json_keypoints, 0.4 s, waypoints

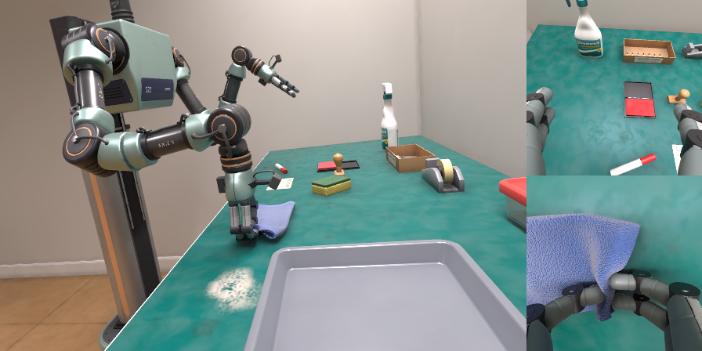R 477 -449 8, 1 8 -100, -5 -100 -8, 3, tips 0 -16 129, 12 3 131, -12 4 131. L 542 237 282, 74 0 -67, 0 -100 0, 126, tips 0 75 145, 12 -74 147, -12 -74 147. Camera 647 -1089 282, -19 96 -22, 98 16 -13
{"right": {"points": [475.8, -459.2, 127.3, 477.1, -438.0, 8.6, 476.0, -460.4, 6.7], "thumb": [0.0, -16.1, 128.6], "index": [11.5, 3.3, 130.7], "middle": [-11.5, 3.7, 131.0]}, "left": {"points": [453.1, 236.7, 362.5, 542.1, 164.2, 281.5, 541.7, 310.3, 282.2], "thumb": [0.0, 75.1, 145.4], "index": [11.5, -74.1, 146.5], "middle": [-11.5, -74.1, 146.5]}}

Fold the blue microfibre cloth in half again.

{"right": {"points": [478.3, -392.2, 153.6, 477.9, -405.6, 33.9, 477.0, -425.2, 37.8], "thumb": [0.0, -7.3, 125.7], "index": [11.5, -2.9, 127.2], "middle": [-11.5, -2.6, 127.4]}, "left": {"points": [452.7, 237.7, 362.6, 541.8, 165.1, 281.7, 541.4, 311.2, 282.2]}}
